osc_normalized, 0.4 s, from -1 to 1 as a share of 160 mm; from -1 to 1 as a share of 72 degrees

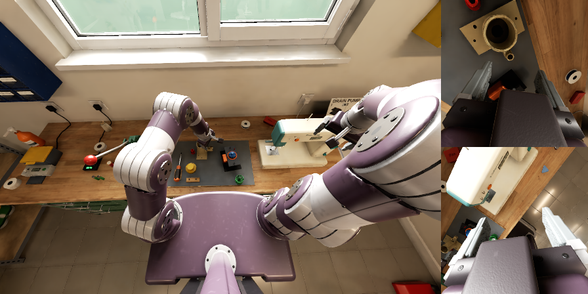R 304 -411 441, 24 -21 -95, -68 -73 -1, 94. L 493 57 139, 29 -10 -95, 79 -54 30, 78. Base. Camera 10 -3 882, 52 -1 -86, -2 -100 0

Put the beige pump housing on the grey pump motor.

[0.001, 0.003, 0.001, 0.000, 0.000, 0.000, -1.00, 0.081, 0.292, -0.018, 0.015, 0.230, 0.282, -0.65, 0.000, 0.000, 0.000]
